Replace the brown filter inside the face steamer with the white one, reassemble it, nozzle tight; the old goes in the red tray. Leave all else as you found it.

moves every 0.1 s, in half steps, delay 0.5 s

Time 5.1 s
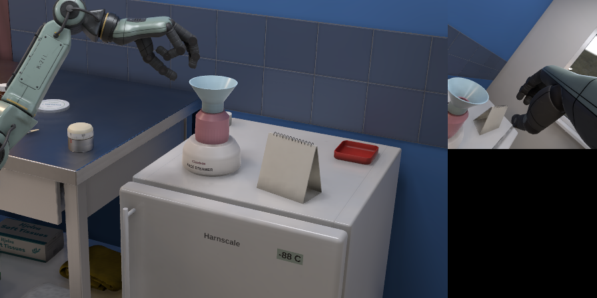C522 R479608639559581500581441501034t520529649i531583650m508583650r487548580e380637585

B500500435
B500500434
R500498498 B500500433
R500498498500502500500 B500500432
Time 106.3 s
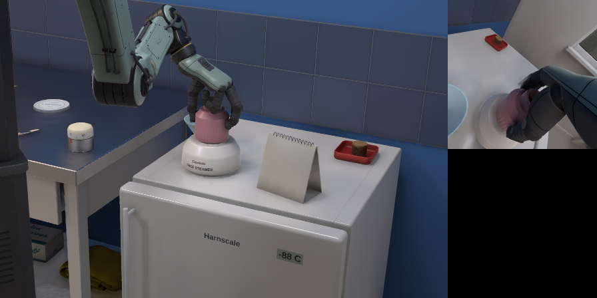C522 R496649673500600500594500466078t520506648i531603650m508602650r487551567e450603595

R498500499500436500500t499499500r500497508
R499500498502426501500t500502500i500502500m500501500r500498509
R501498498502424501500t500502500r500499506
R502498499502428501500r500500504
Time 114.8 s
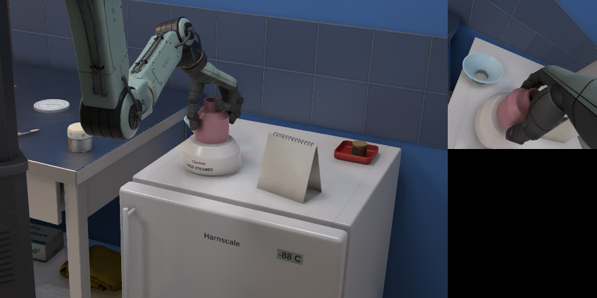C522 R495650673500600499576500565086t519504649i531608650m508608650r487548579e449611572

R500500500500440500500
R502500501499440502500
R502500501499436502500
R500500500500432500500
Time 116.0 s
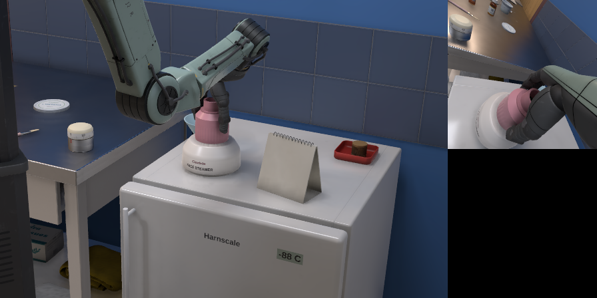C522 R496650673500600501440500580086t520504649i531608650m508608650r487548579e465606582

R500500500498476499500
hold
hold
R501498498500500500500
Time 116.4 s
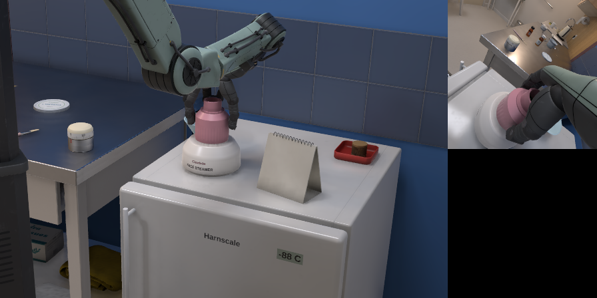C522 R496650673500600501404499529086t520504649i531608650m508608650r487548579e476596597

hold
Rt500502500i500498500m500497500
Rt500504500i500496500m500495500
R500502500500502500500t500504500i500496500m500495500
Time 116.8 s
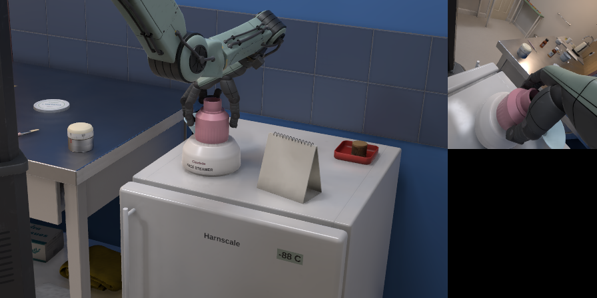C522 R496650673500600500401500513086t520504649i531608650m508608650r487548579e478591603

Rt500504500i500496500m500495500
R500500500500502500500t500499500i500496500m501500500
Rt501511500i500495500m500495500r500500499
R500500500500504500500t502528498i499488500m500487498r500500497
R500500500500506500500t503543493i498481498m499480496r500500496
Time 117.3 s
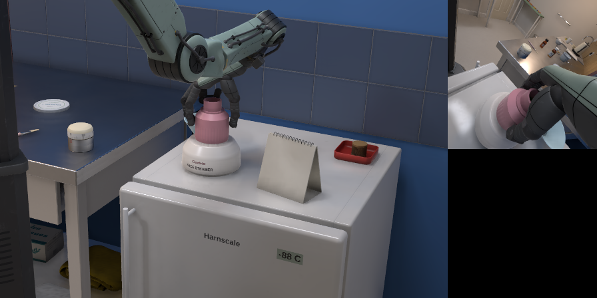C522 R496650673500600500401500513081t520505649i531606650m508606650r487548579e478591603

R500502500500516500500i498480498m499480496
R500502500500534500500t503543492i498478498m500478496r500500497
R500504500500554500500m500478496r500500497
R500504500500574500500r500500497
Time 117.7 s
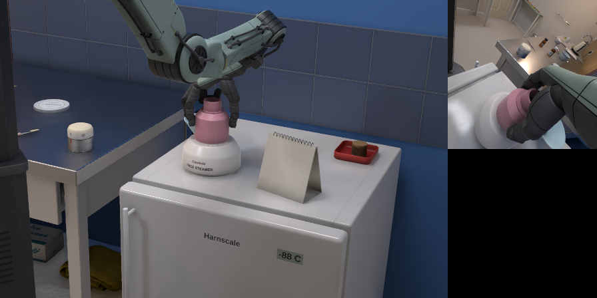C522 R496650673500600500401500514078t519507649i531603650m508604650r487548579e478591603

R501504498500586500500r500501497
R500504500500586500500
R500504500500584500500r500501497
R500504500502580501500
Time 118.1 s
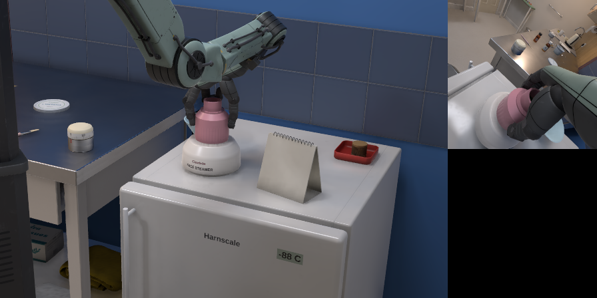C522 R496650673500600500404500528074t520509649i531603650m508603649r487548575e477594600

R500504500501574498500r500501498
R500504500501570498500
R500504500500566500500r500502499
R500504500500564500500
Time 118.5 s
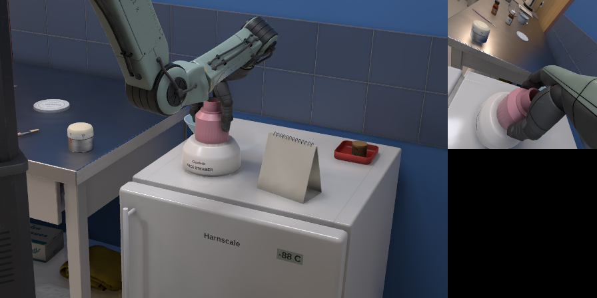C522 R496650673500600500437500578074t520509649i531603650m508603650r487549571e468604585

R500506500501562498500
R500506500501562498500
R500508500500560500500
R500508500500560500500
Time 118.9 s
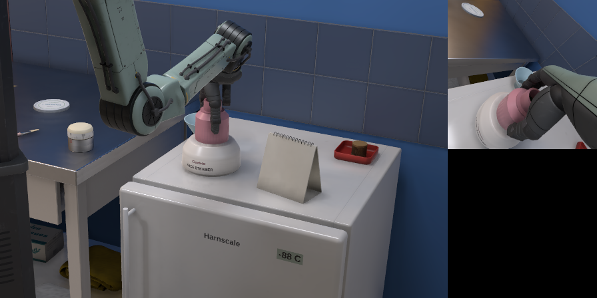C522 R496650673500600500489500599074t520509649i531603650m508603650r487550568e457609574

R500510500498560499500
R500510500498560499500
R500510500498556499500
R500510500498548499500
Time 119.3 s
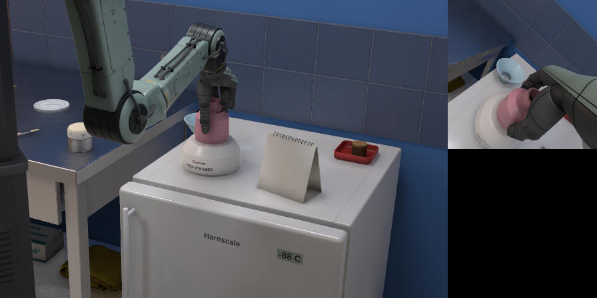C522 R496650673500600500537500593074t520509649i531603650m508603650r487552568e451611568

R501510498498540499500
R501510498498538499500
R501510498498538499500
R501510498498538499500
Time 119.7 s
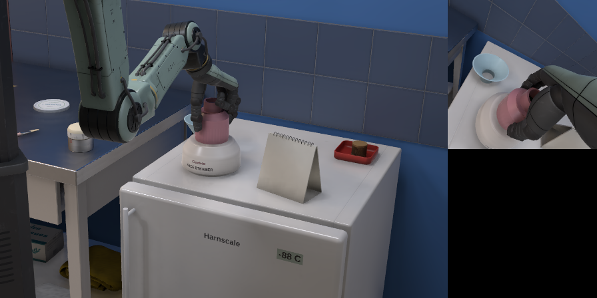C522 R496650673499600501574500567074t520509649i531603650m508603649r487552568e449611570

R501510498498534499500
R501510498498524501500
R501510496498516501500
R501510496498514499500
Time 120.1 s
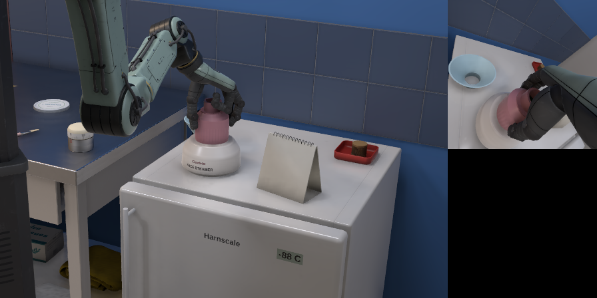C522 R496650673500600501592500540074t519509649i531602650m508603649r487552568e449610575

R501510496498514499500t507543492
R501510496498514501500
R501510496498516501500t510543493
R500500500500498500500
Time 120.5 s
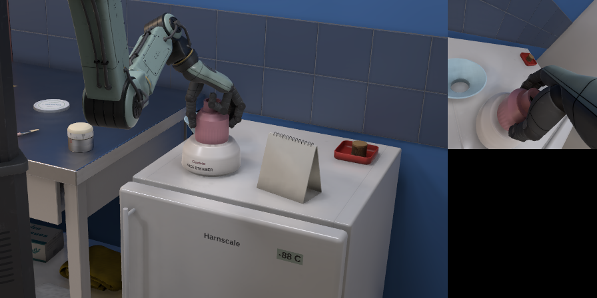C522 R496650674500600501598500518074t517509648i532602650m508603649r487552568e449608580

Rt514543493i496480498
hold
Rt513544492
hold
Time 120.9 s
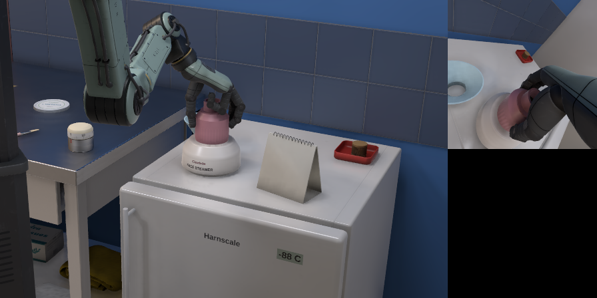C522 R496650674500600501599500510074t514509648i532601650m509603649r487552568e449608583

Rt511536495i497484498m499482497
Rt504514500i499494500m499493499
Rt500499500i500501500m500500501
Rm500501500
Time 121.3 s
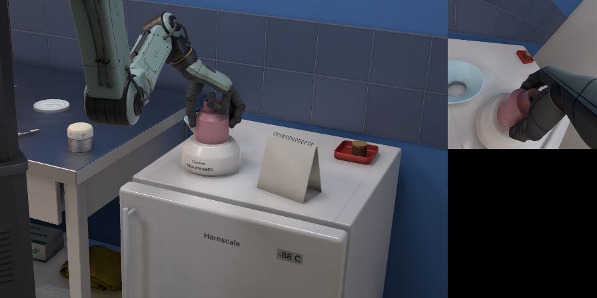C522 R496650674500600501599500513074t516509648i532601650m509603650r487552568e449608582

R500502500500506500500i500501500
R500502500500504500500t501500500m500501500
R500498500500500500500t501498500i500502500m500502500
R500484500500490500500t502494500i499506500m500506500r500499503
R501466498500482500500t503492500i499510500m500509500r500497507
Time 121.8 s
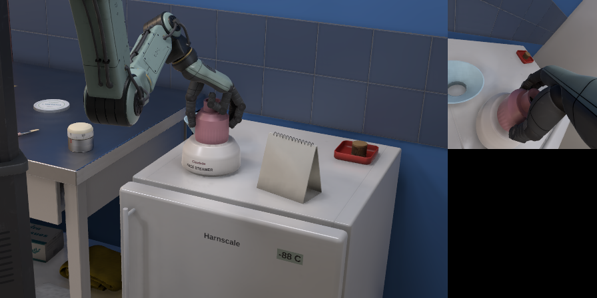C522 R496650674500600501599500512078t515507648i532603650m509604650r487552568e449608582

R501450498500474500500t503493500i499509500m500509500r500497508
R500442500500468500500t502497500i499504500m500504500r500499506
R499442502500468500500r500500505
R498450506501472498500t501501500m499498500r500500503
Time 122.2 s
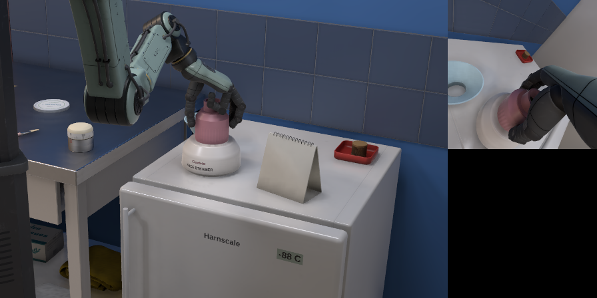C522 R496650674500600501599500512082t515505648i532605650m509606650r487552568e449608583

R486468519507478490500
R474486532514482481500m500499500
R459508544520482470500r500500501
R453522552526480462500
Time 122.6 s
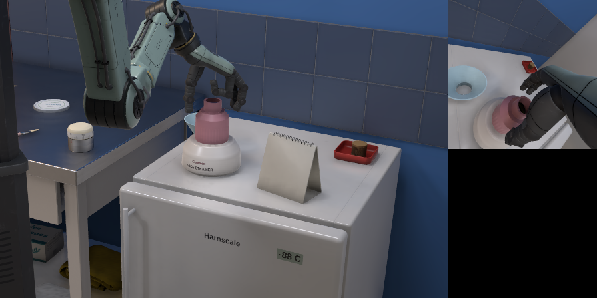C522 R496639674500600501595499533098t519498648i531614650m509615650r487549577e449609580

R456542549529478461500
R461556545530478463500
R466560536527480466500
R473556527523482472500
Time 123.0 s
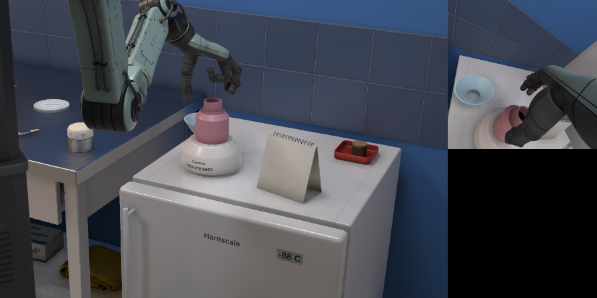C522 R492633679510599509587487547096t519499648i530614650m508614650r487549579e448609577

R478552523520484475500
R481548521517486478500
R482542518514488481500
R485532514513490485500
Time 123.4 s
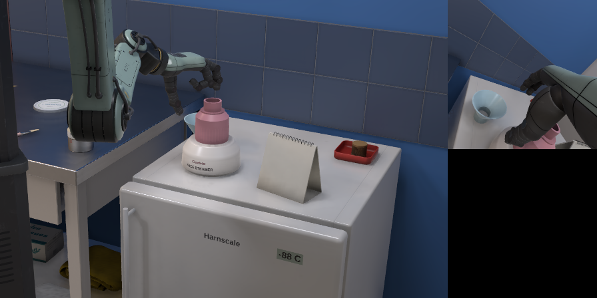C522 R484641691535588531570453554096t519499648i530614650m508614650r487549580e443611568

R493518508
hold
R501500498500500500500
hold
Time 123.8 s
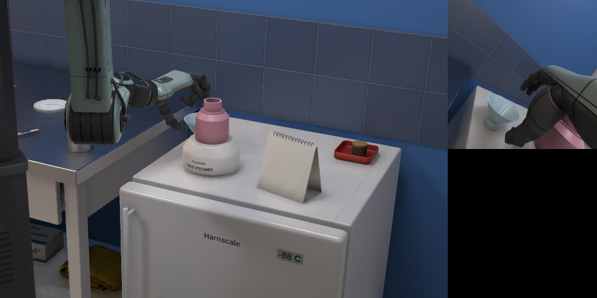C522 R480652697546575547553434553096t519499648i530614650m508614650r487549580e442612566

hold
R503510503t500504500i500499500m500498500
R506520508t500507500i500495500m500495500
R508522509t500510500i500492500m500491500
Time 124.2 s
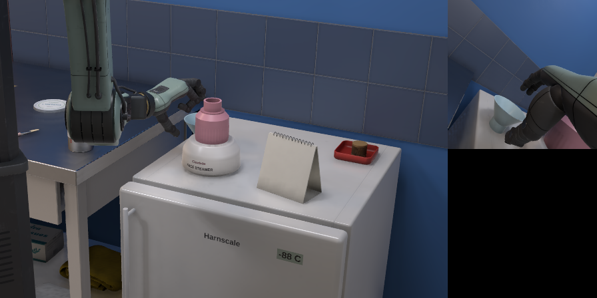C522 R479655698548571552548429552096t519499648i530614650m508614650r487549580e442612568

R508520509500498500500t500511500i500490500m500490500
R506518508t500511500i500490500m500489500
R506518506t500511500i500490500m500490500
R506518506t500511500i500490500m500489500
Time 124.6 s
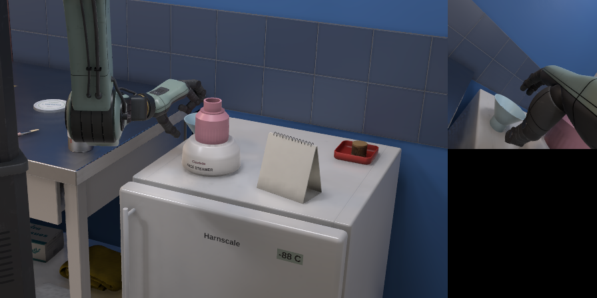C522 R479656699548571552548429552093t519501648i530613650m508613650r487549580e442612568

R506516508t500509500i500489500m500489500
R506514508t500509500i500489500m500489500
R506514506500498500500t500508500i500489500m500490500
R506514506t500509500i500490500m500490500
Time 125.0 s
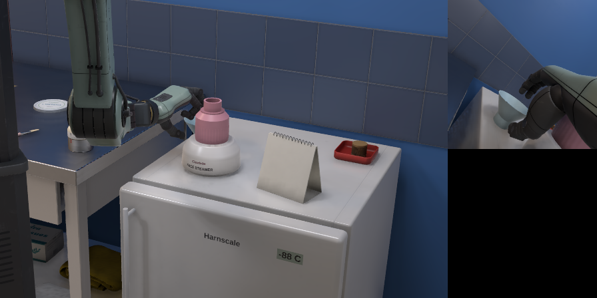C522 R480661701548571552547429552067t520514648i530601650m508600650r487549580e443611571

R505512504t500509500i500494500m500494500
R503506503t500507500i500494500m500494500
Rt500503500i500495500
Rt500499500i500498500m500499500
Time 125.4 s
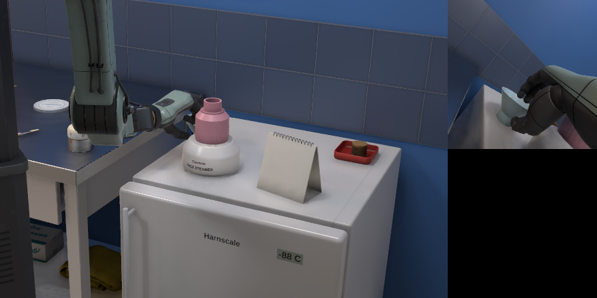C522 R482664702548571552547429552041t520526648i530587650m508586650r487549580e443610575

Rt500505499i500496499m500496499r500500499
Rt500501500i500497500m500498500r500499500
Rt500503500i500495500m500495500
R500500500499500502500t500503500i500495500m500495500
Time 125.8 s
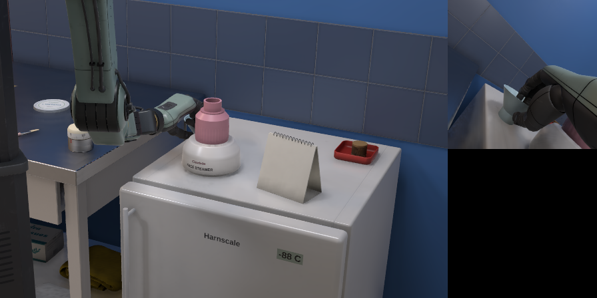C522 R483666703547570553547429552022t520536649i530577650m508576650r487549580e443610577

Ri500494500m500495500
R500500500500500500500t500503500i500495500m500495500
Rt500503501i500494500m500495500
Rt500503501i500495500m500494500
Rt500505500
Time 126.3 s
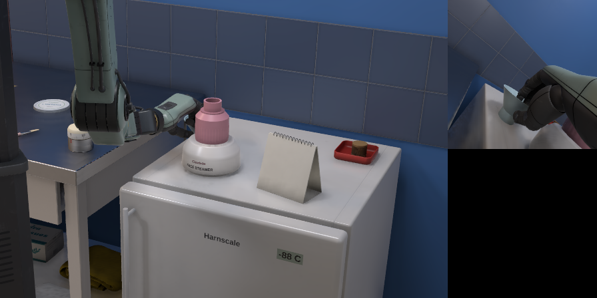C522 R483666703547570553547429553015t520538648i530572650m508573650r487548580e443610577

Rt500502499i500498499m500499499
Rt501511496i499494497m499496497r500501498
Rt502520493i498490496m499491495r500500496
Rt502526490i497488495m499488494
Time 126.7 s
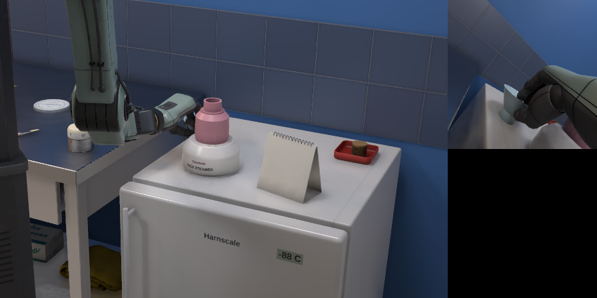C522 R483666703547571553547429553005t520542649i531566650m508566650r487548580e443610577

Rr500500496
R500496500i496488495r500500497
R500484500r500500497
R500470500t503524490i497487495r500501497
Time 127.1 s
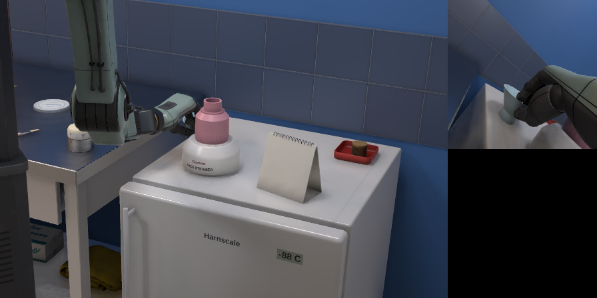C522 R483666703547571553547429553000t520544649i531563650m508563650r487548579e443610577

R501466498
R500468500r500501497
R500480500
Rr500501497
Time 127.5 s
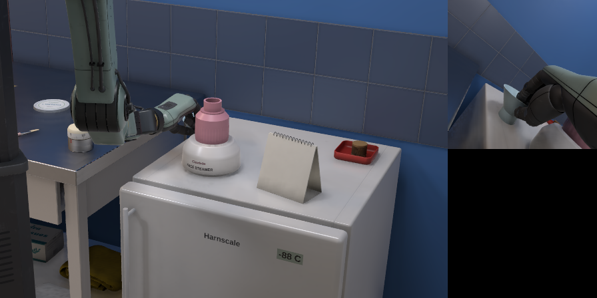C522 R483666703547571553547429553000t520545648i530562650m509562649r487548574e443610577

hold
hold
R500484494501502498500r500502499
R498466485502504499500
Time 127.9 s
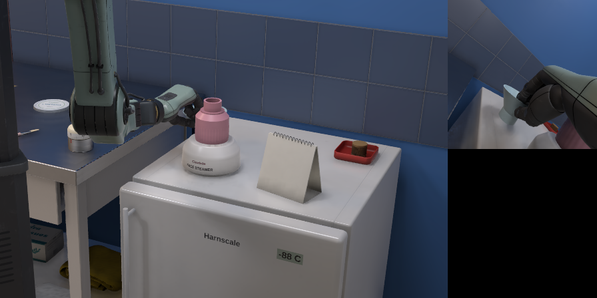C522 R483660703547571553547430553000t520545648i531562650m509562649r487549571e443610574

R499444475502508499500
R499428468503510497500
R500416465505512497500
R501410463505512497500
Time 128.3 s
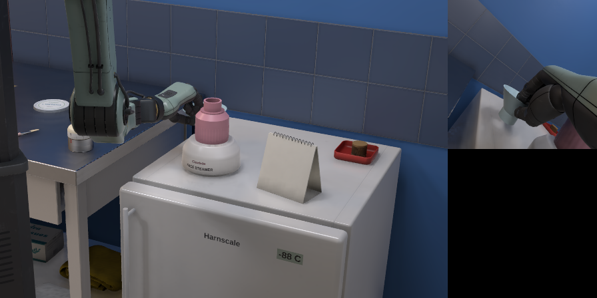C522 R483659703547571553547429553000t520545648i531562650m509562649r487550568e443611573

R502408461503512497500
R500410458503514497500
R501418450505516497500
R501430444506514495500
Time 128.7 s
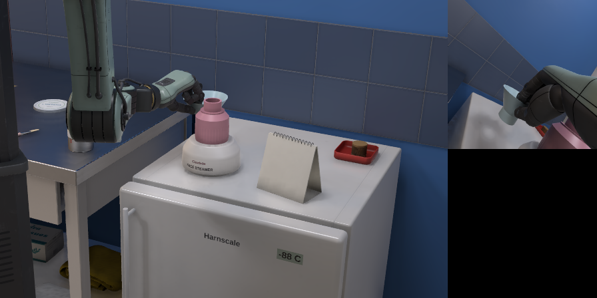C522 R483647698551569551549428549000t520545648i531562650m509562649r487552567e443612567

R501456435506514495500
R503480430505512497500
R504500432503510497500
R501512442503510497500
